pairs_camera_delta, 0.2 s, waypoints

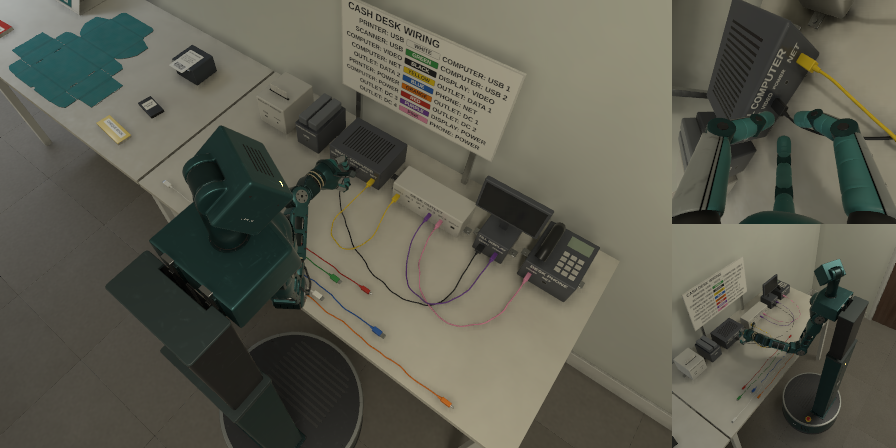R 21 -161 1528, 45 -12 88, -41 85 32, 28, tips 0 -22 152, 19 11 152, -20 11 152. Base. Camera 1292, -3 -53 -85

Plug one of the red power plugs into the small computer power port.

position x=+0 y=-1 z=+0 rotation rx=+0.0 ry=+0.0 rz=+0.0 grip=-1 thumb thumb_x=+0 thumb_y=-1 thumb_z=+0 index index_x=+0 index_y=+0 index_z=+0 middle middle_x=+0 middle_y=+0 middle_z=-1 | base forward=+0 left=+0 turn_left=+0.0
